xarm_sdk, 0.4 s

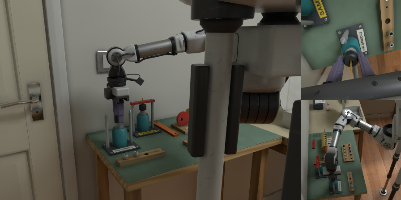R 599 306 116, 0 0 -100, -96 -28 0, 33. Base. Camera -325 350 420, 95 -17 -25, -18 -98 -1
arm.set_servo_cartesian([598.8, 306.1, 116.0, 180.0, 0.0, -73.9])
arm.set_gripper_position(256)
base.move(0.0, 0.0, 0.0)

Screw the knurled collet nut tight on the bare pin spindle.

arm.set_servo_cartesian([598.8, 306.0, 114.9, 180.0, 0.0, -70.2])
arm.set_gripper_position(356)
base.move(-0.1, 0.0, 0.0)
